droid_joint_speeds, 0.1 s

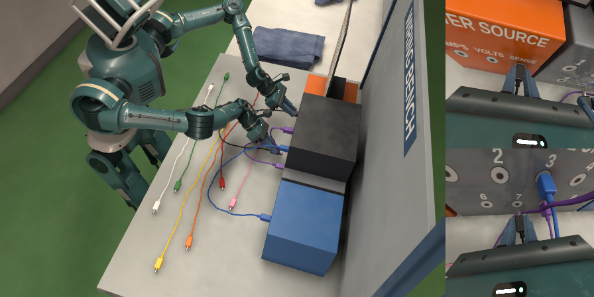R joints 91 -7 -122 77 43 -76 -86, 578 40 59, 79 -19 -59, 1 -94 33, 17. L joints 96 46 -119 104 29 -50 -89, 604 225 95, 78 1 -62, 0 -100 -1, 17. Torso joints 421. Base. Camera 643 -926 1166, -17 62 -76, 95 30 3

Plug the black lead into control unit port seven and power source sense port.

[0.02, 0.03, 0.00, 0.12, -0.01, -0.07, 0.06, 0.99, 0.00, 0.00, 0.00, 0.00, 0.00, 0.00, 0.00, 1.00, 0.000, 0.000, 0.000, 0.00]
